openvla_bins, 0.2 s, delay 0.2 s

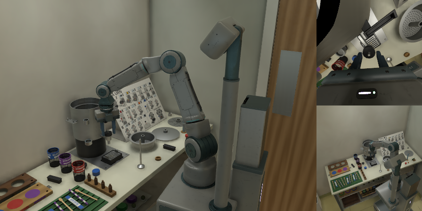R -247 132 1493, 1 93 38, 91 -16 37, 43. Base. Camera 842, -1 -93 -38

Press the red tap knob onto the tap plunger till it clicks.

148 123 124 128 130 129 100 128 128 128
